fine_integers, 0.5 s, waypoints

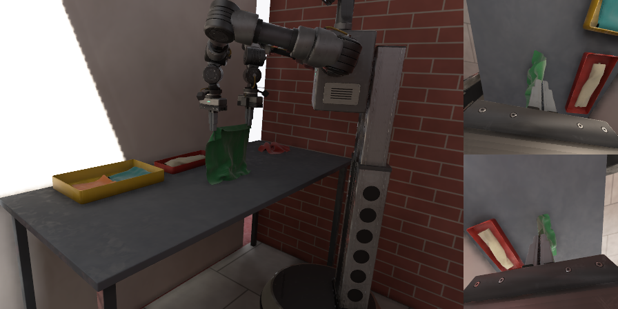R 401 -70 228, 1 3 -100, -86 51 0, 2. L 513 120 227, -2 -3 -100, 86 -51 0, 1. Base. Camera 171 1360 448, 20 -95 -25, -98 -22 4
40086,-6979,22772,-15395,27098,249,224,51273,12023,22668,27139,15492,-537,128,0,0,0

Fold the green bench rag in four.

44290,-9398,19572,-15408,27060,226,0,55459,9572,19503,27109,15502,-490,0,3,0,5
